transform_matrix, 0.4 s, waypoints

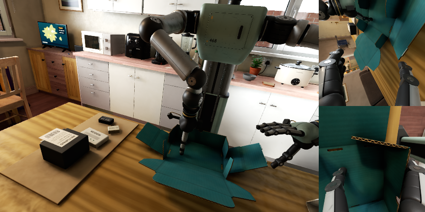R 448 -59 852, -18 0 -98, -98 -5 18, 126, tips 0 -72 146, 23 74 146, 0 74 146, -23 74 146. L 537 234 986, 37 -78 -50, -8 51 -86, 126, tips 0 76 145, 23 -74 147, 0 -74 147, -23 -74 146. Base. Camera 1094 13 1313, -86 -29 -43, -36 93 9
right matrix: 0.046 -0.982 -0.182 0.448 -0.999 -0.047 0.000 -0.059 -0.009 0.181 -0.983 0.852; gripper: 0.126; thumb: 0.000 -0.072 0.146; index: 0.023 0.074 0.146; middle: 0.000 0.074 0.146; ring: -0.023 0.074 0.146
left matrix: -0.927 -0.078 0.367 0.537 -0.353 0.511 -0.783 0.234 -0.126 -0.856 -0.501 0.986; gripper: 0.126; thumb: 0.000 0.076 0.145; index: 0.023 -0.074 0.147; middle: 0.000 -0.074 0.147; ring: -0.023 -0.074 0.146
base: 0.000 0.000 0.000

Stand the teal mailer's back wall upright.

right matrix: 0.045 -0.973 -0.227 0.456 -0.999 -0.045 -0.004 -0.061 -0.007 0.227 -0.974 0.845; thumb: 0.000 -0.074 0.146; index: 0.023 0.073 0.147; middle: 0.000 0.072 0.148; ring: -0.023 0.074 0.147
left matrix: -0.925 -0.014 0.379 0.597 -0.319 0.570 -0.757 0.191 -0.205 -0.822 -0.532 0.941; thumb: 0.000 0.075 0.145; index: 0.023 -0.074 0.146
